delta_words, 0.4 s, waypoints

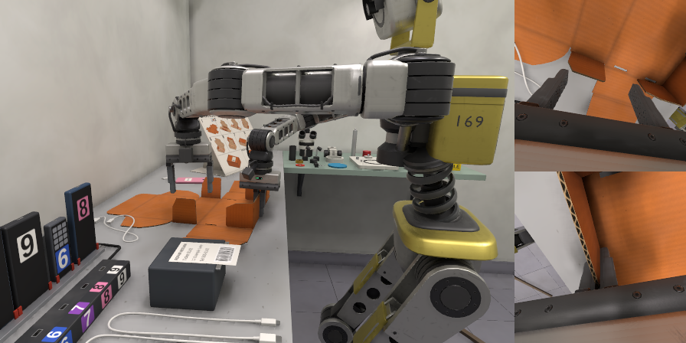R 13 335 911, -1 100 0, -98 -1 18, 3. L -170 251 852, 4 100 -1, 100 -4 -2, 88. Base. Camera 354, 1 23 97, 100 -2 0

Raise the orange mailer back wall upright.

R right 1 down 1 tipaway 0 open 1 L left 15 up 1 away 3 tipaway 1 cw 9 tipleft 2
